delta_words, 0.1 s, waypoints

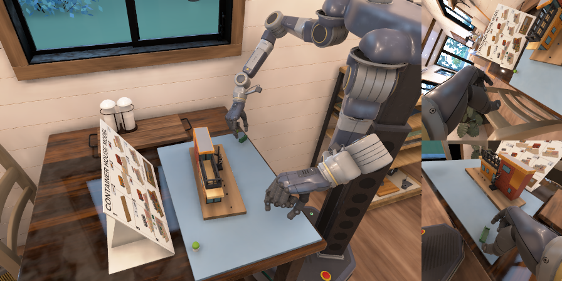R 148 733 1028, 29 92 -26, -67 0 -75, 37, tips 15 11 124, 15 82 125, 7 44 74, -10 41 66, -21 39 59. L 175 542 434, -29 92 -27, 95 23 -22, 27, tips 15 -18 124, 15 -75 125, 6 -44 74, -10 -40 66, -22 -39 59. Base. Camera 787, 1 61 80, 100 -1 0

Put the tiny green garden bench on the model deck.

R right 2 down 8 near 3 tipaway 0 close 7t500504500i501496500m500500499r500500499l501500499 L right 0 tipaway 0 open 1t499500500i501499500m500501500r500500500l500500500 B500500500
